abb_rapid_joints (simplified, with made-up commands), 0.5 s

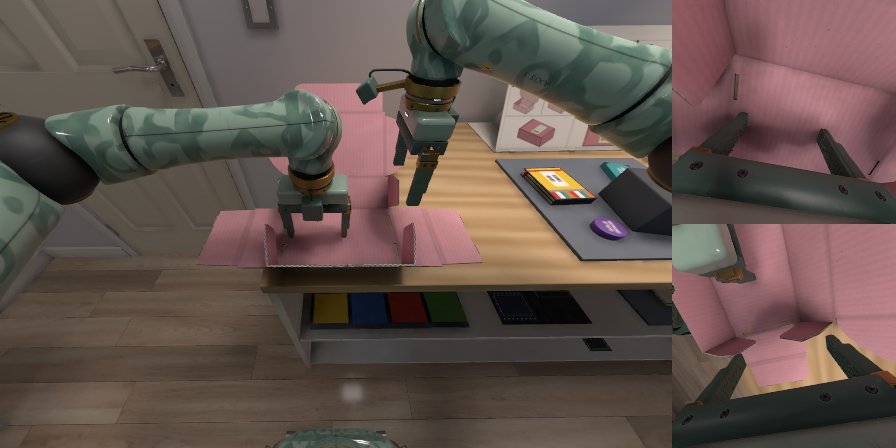R joints 114 28 -80 91 147 -131 22, 546 -125 964, -4 1 -100, 100 0 -4, 110. L joints 110 19 -91 99 128 -109 115, 504 37 865, 1 0 -100, 0 -100 0, 95. Torso joints 180. Base. Head 0 49. Camera 218 0 1209, 66 0 -75, 0 -100 0
T_ROB_R: MoveAbsJ [114.1,28.5,-79.8,90.8,147.4,-131.3,22.4], v10, fine, tool0;
T_ROB_R: g_MoveTo 109.7;
T_ROB_L: MoveAbsJ [109.6,18.9,-91.0,99.0,127.7,-108.9,115.1], v10, fine, tool0;
T_ROB_L: g_MoveTo 95.0;
Set_torso [180.1];
Set_base [0.0,0.0,0.0];
Set_head [-0.1,48.7];

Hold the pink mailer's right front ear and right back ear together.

T_ROB_R: MoveAbsJ [112.3,27.5,-80.3,88.9,147.0,-130.9,21.3], v40, fine, tool0;
T_ROB_R: g_MoveTo 110.0;
T_ROB_L: MoveAbsJ [108.4,19.1,-91.2,98.8,126.5,-108.3,114.5], v10, fine, tool0;
T_ROB_L: g_MoveTo 95.4;
Set_base [0.0,0.1,0.0];
